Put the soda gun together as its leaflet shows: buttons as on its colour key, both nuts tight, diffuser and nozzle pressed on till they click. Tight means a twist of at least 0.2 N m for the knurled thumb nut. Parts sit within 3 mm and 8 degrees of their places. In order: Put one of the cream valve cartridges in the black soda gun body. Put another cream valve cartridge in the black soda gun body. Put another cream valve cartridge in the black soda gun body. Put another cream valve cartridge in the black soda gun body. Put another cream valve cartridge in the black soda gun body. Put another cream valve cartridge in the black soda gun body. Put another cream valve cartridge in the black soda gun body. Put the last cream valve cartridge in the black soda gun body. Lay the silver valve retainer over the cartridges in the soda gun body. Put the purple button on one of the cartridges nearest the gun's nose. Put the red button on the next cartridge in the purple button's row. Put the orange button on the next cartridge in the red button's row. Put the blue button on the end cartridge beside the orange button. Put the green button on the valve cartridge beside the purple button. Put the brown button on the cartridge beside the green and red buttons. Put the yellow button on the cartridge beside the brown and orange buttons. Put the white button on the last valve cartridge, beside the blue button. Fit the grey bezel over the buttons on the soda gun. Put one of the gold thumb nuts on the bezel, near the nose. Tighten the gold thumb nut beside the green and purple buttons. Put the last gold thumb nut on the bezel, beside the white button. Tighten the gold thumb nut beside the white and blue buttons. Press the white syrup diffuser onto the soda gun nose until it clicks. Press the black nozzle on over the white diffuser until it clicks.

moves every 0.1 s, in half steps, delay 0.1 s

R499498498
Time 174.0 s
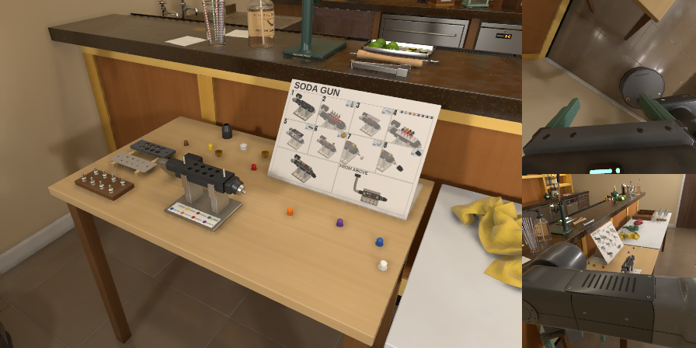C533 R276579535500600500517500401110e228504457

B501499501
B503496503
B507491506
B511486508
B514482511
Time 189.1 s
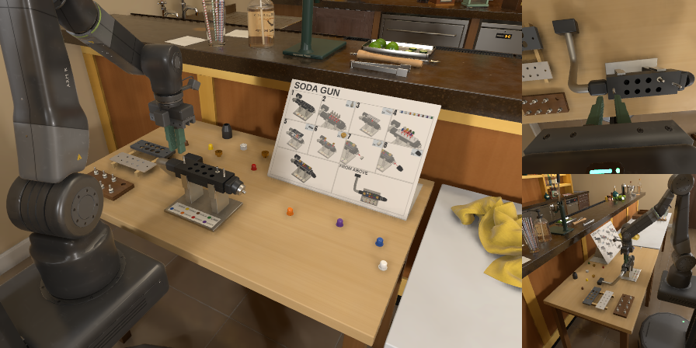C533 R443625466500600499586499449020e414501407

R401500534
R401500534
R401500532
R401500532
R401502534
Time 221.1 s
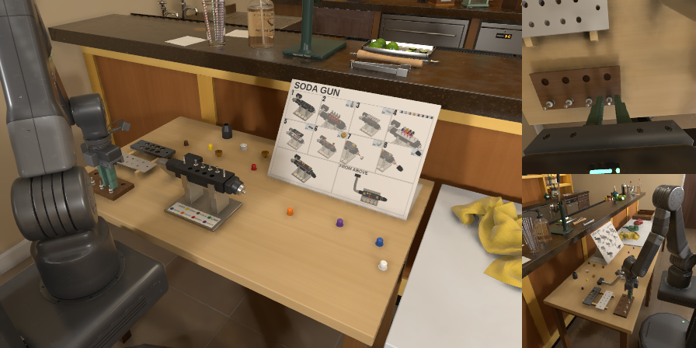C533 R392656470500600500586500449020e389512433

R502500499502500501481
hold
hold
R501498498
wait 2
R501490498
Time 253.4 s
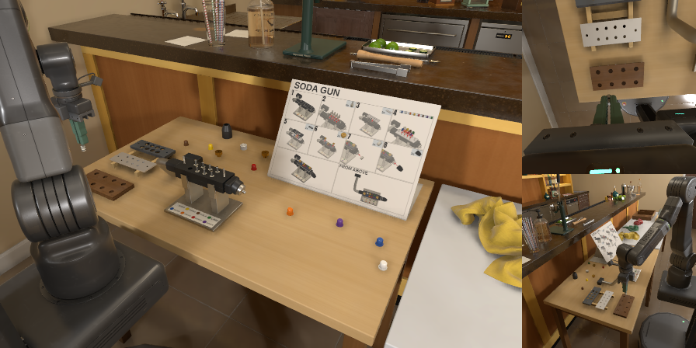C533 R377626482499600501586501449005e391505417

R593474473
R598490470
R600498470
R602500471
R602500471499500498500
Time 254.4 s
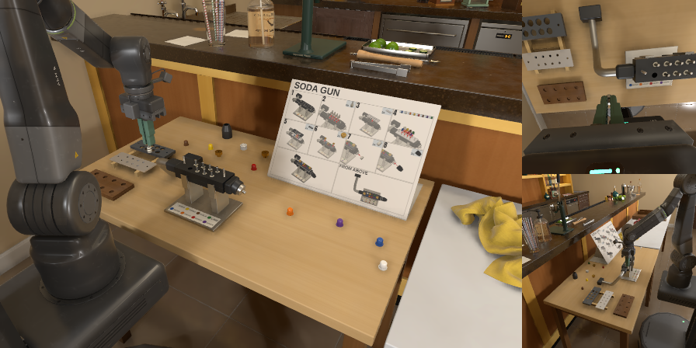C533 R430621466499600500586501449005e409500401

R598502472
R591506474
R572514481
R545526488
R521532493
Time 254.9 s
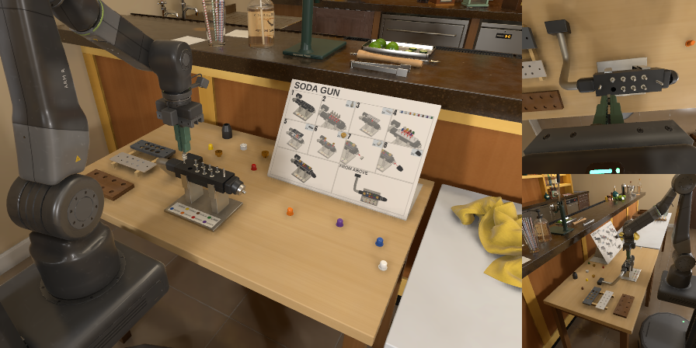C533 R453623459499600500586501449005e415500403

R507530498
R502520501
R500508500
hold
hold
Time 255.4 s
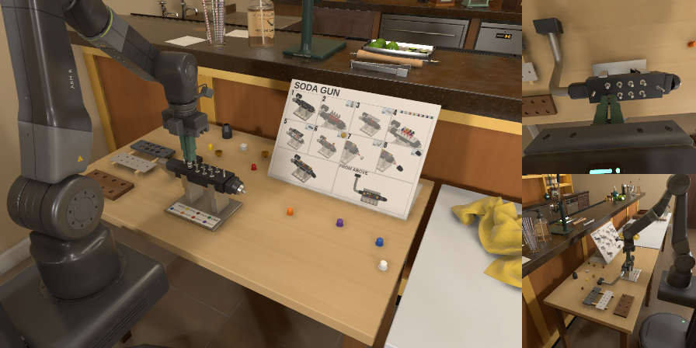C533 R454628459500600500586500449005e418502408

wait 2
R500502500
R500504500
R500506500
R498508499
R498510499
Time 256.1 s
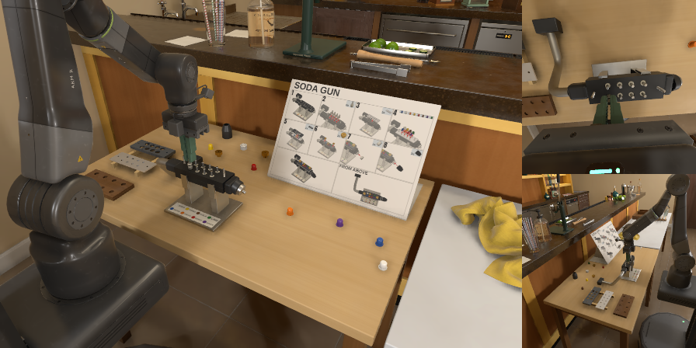C533 R454629459500600500586500449005e418502409

R501514498
R501516498
R500514500
R500508500
hold
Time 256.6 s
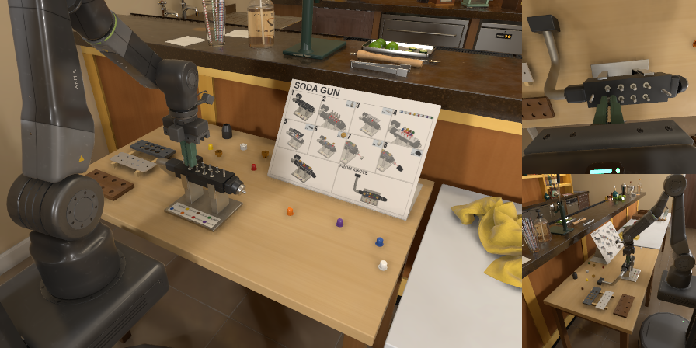C533 R454633459500600500586500449005e419503412

hold
R501500498500500500515
hold
hold
hold
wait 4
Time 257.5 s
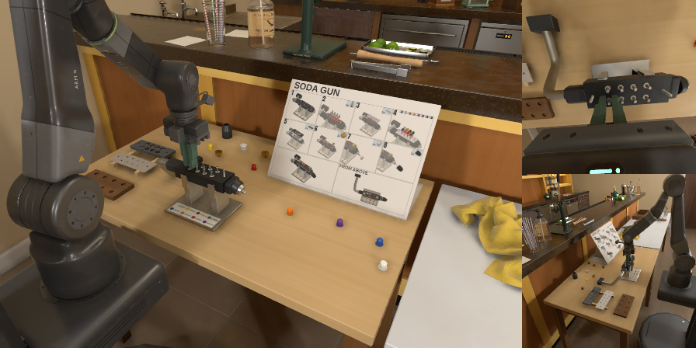C533 R454633459500600500586500449019e419503412

R498500499
hold
R500492500
R500482500
R499480498
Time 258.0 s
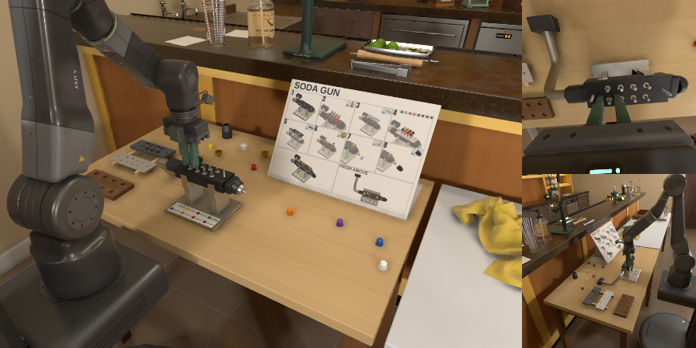C533 R454632459500600500586500449020e419503412

hold
R500498500
hold
hold
hold
R493482504500488500540
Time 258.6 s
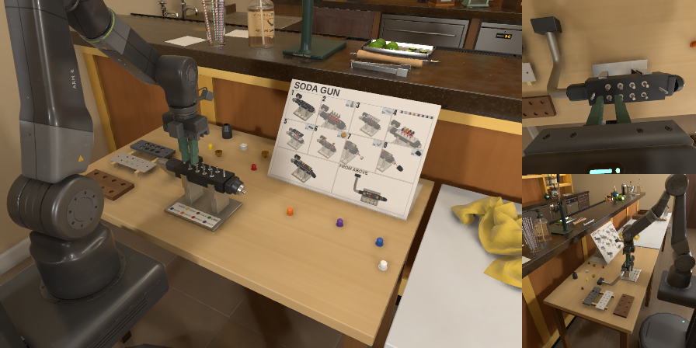C533 R454630459500600500586500449020e418502410

R481468515500476500540
R460472532502468501540
R440486549500464500538
R432494557500464500500
R429498561500464500500
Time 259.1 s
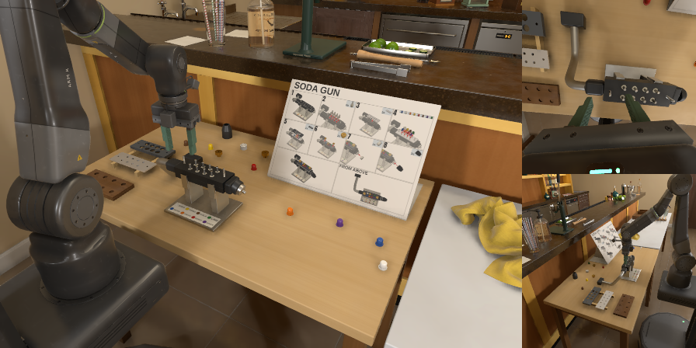C533 R446625466500600500595500469060e415501408

R429500561500462500500
R429500561501462502500
R429500559501462502500
R429500559500462500500
R432502557500462500500
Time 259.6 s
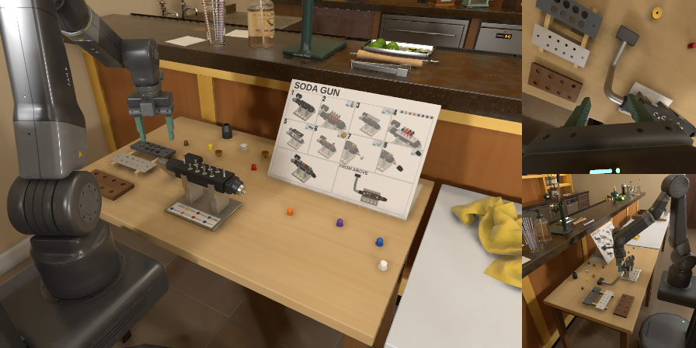C533 R426625483500600500600500505068e409504417

R434502556501462502500
R437508553501462502500
R441516548502464501500
R448524543500464500500
R456530537499462502500
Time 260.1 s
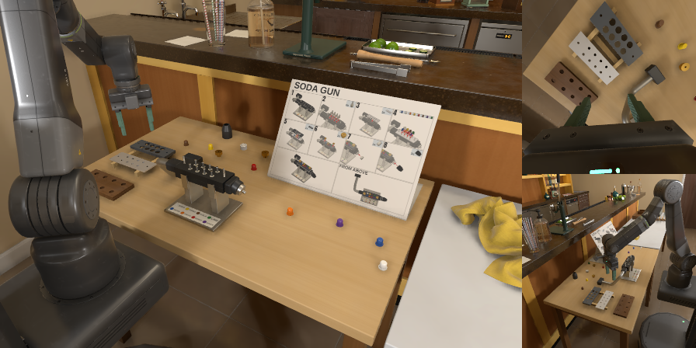C533 R408627498500600500592500540068e402508428

R462540533501462502500
R467548528502464501500
R473556521502464501500
R479562515502462501500
R487566511500464500500
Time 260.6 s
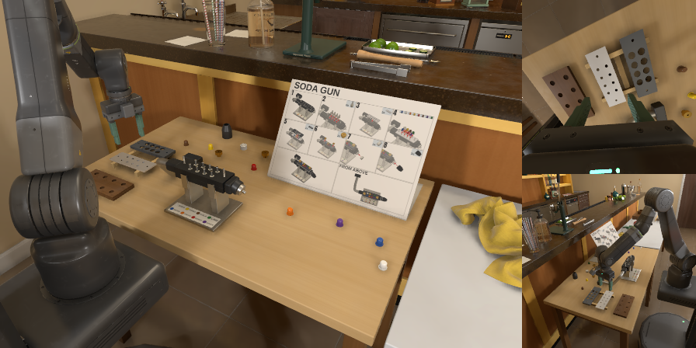C533 R398640507500600500572500569068e396516441

R492566506500468500500
R498554501502476501500
R501538498502486501500
R501518498
R501504498
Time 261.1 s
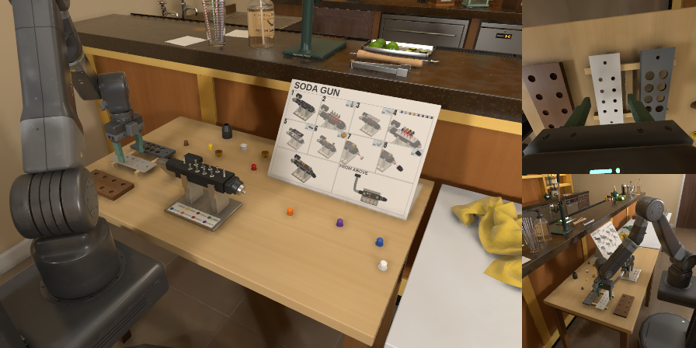C533 R396656509500600500551500586068e392524452

hold
hold
R501504496
R501510496
R501512498
R501510498
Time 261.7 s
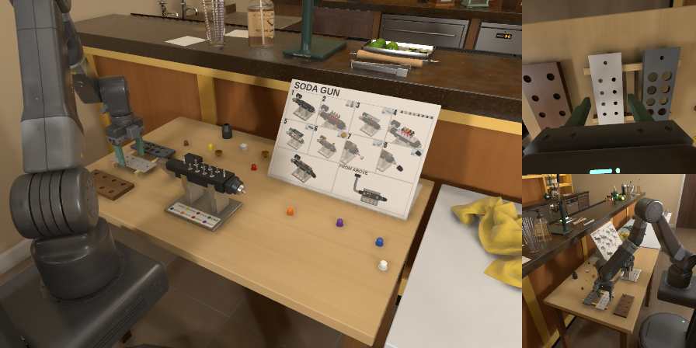C533 R396658509500600500551500586068e392525453

R501506498
R501504498
hold
hold
hold
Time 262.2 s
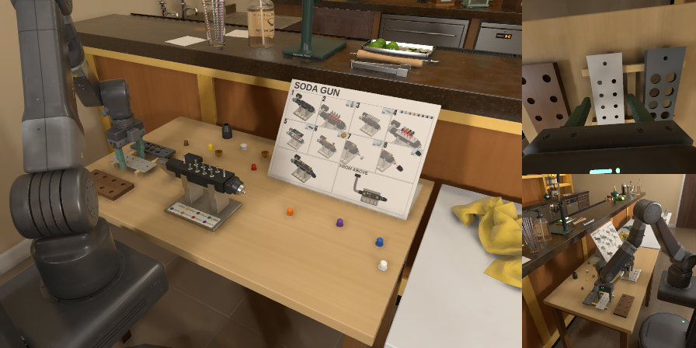C533 R396660509500600500551500586068e392526454

R501498496500500500460
R501498498500500500460
R501498498500500500460
hold
R501498498500500500460
R501498498500500500490
R501488498500500500490
R501468496500500500490
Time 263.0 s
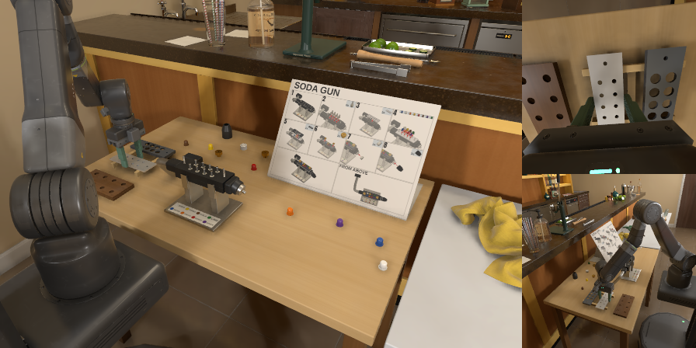C533 R396660509500600500551500586054e392526454

R504442495
R509418490
R520404483
R533404472
R548414462
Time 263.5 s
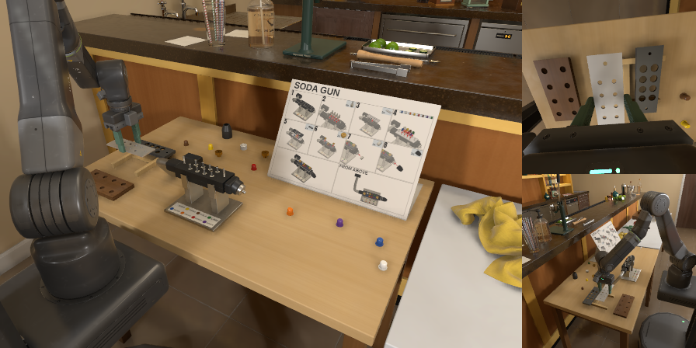C533 R398643507500600500551500586054e395517443

R562426451
R573444442
R579464435
R584480432
R586490431
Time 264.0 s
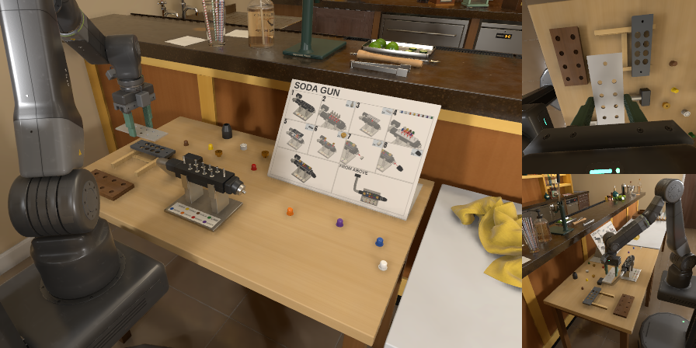C533 R415625494500600500551500586054e405506424

R586496431
R586498431
R586500431
R586500433
R586500433
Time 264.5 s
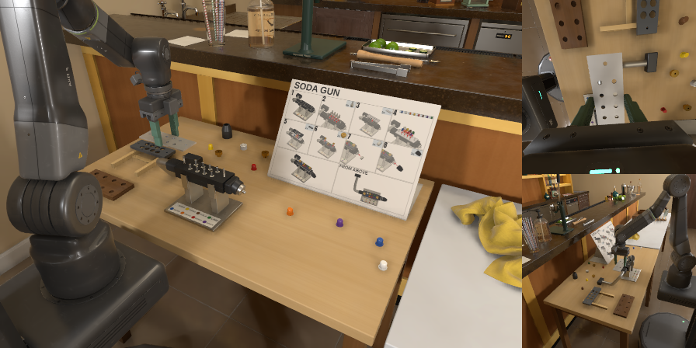C533 R438624475500600500551500586054e413502412

R586500433
R580502438
R567506448
R545514465
R521522483
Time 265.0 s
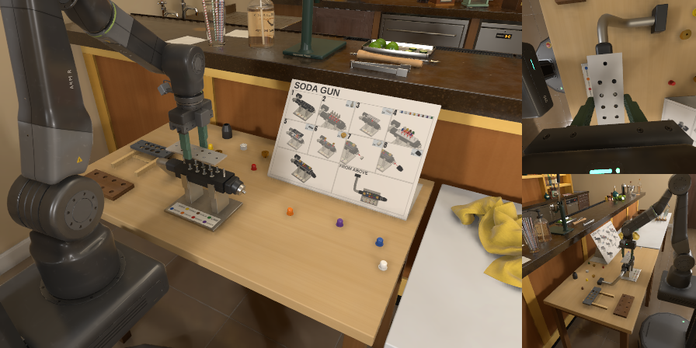C533 R460624458500600500551500586054e419501406

R505518495
R501508498
hold
hold
hold
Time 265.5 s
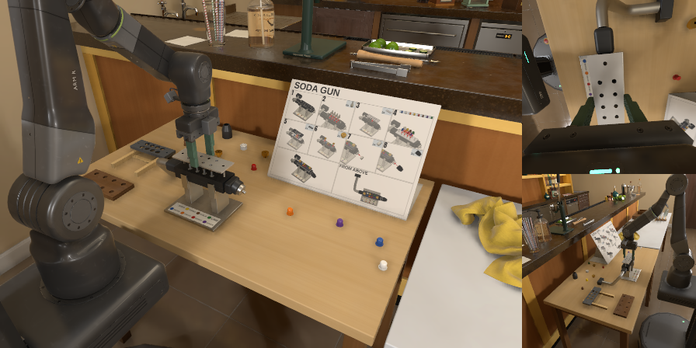C533 R463628456500600500551500586054e421502408

R500502500
R500504500
R501506498
R501506498
R500508500
R498510499
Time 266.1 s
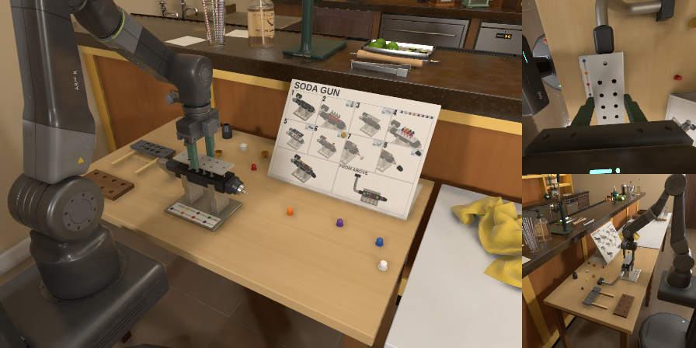C533 R463629456500600500551500586054e422502409

R498510499
R500510500
R500512500
R501514498
R499512498
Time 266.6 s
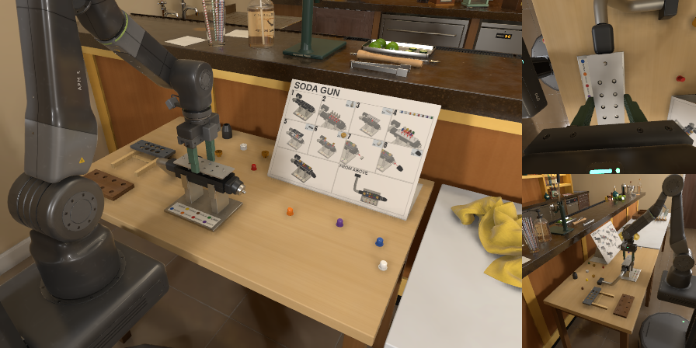C533 R463633456500600500551500586054e423503412

R499510498
R498506499
hold
hold
R501500498500500500510
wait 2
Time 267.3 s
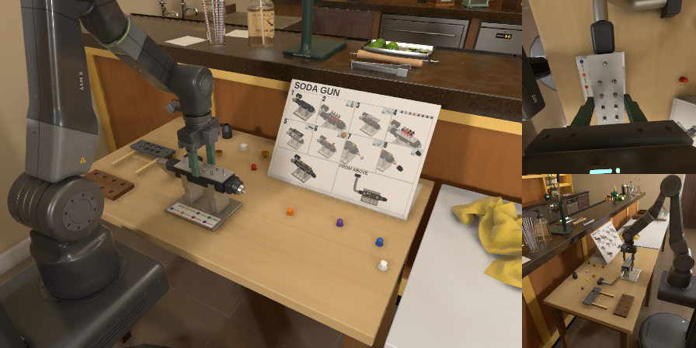C533 R463635456500600500551500586054e424504414

hold
hold
hold
R498498499
R498488499
R500478500
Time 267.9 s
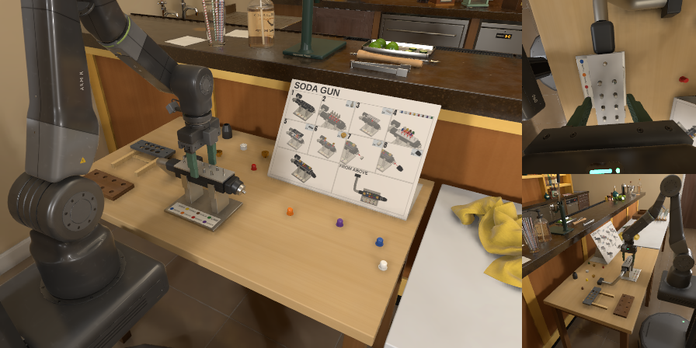C533 R463635456500600500551500586064e424504414

R501474498
R501476498
R500486500
R498496499
hold
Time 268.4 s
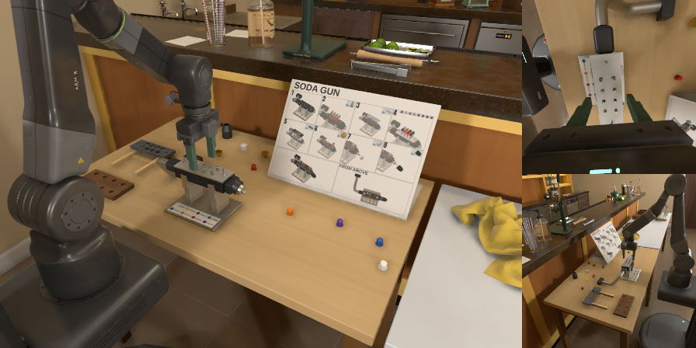C533 R463630456500600500551500586064e422502410

hold
R509482496500504500460
R525468493500510500500
R554474486502514501500
R582486482500516500500
R598494476500518500500
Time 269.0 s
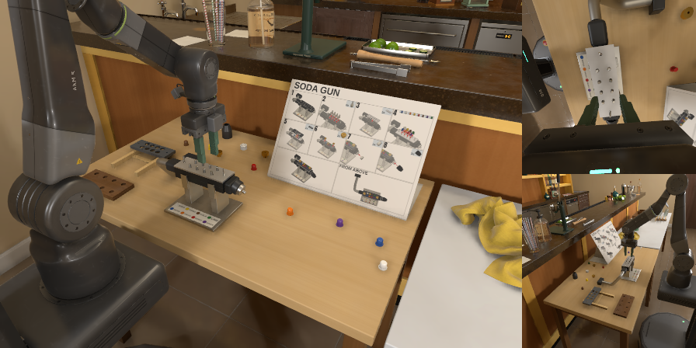C533 R469625455500600500557500582028e423502407

R603498473500520500500
R605500474500520500500
R605500474498520499500
R605500474499520498500
R605500474499520498500
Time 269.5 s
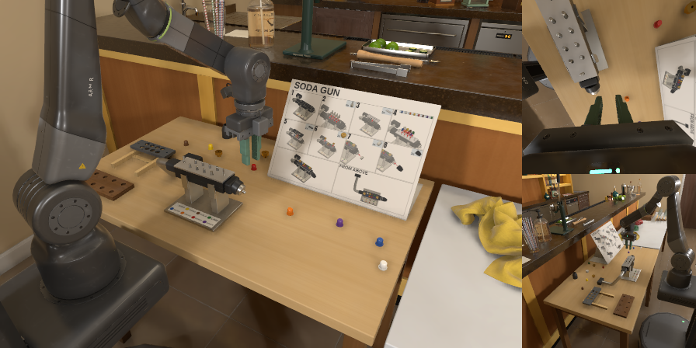C533 R497624448499600500571500570024e437506411

R607500474501520498500
R605502474500520500500
R603508473500520500500
R601518475499522498500
R594538477499524498500
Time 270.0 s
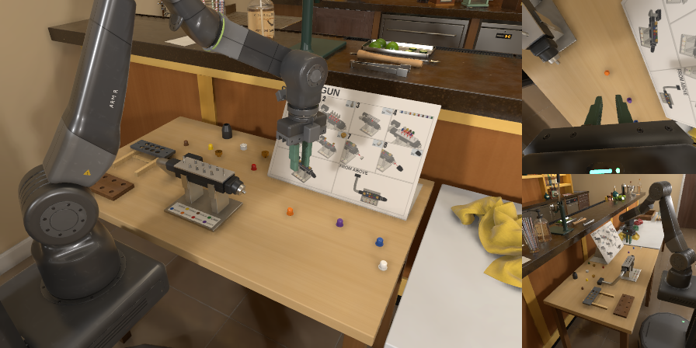C533 R527625441499600500583501555024e456514414

R583556480501526498500
R565576483501526498500
R547588488501526498500
R529588494501522498500
R513578498501518498500
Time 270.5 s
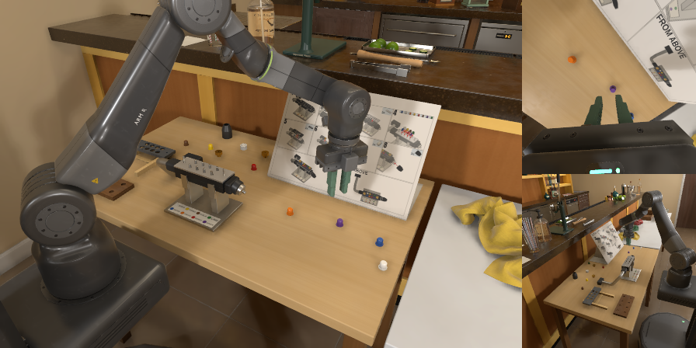C533 R548643436499600500594501534024e476529417

R502558499501512498500
R499538498
R498518499500502500500
hold
hold
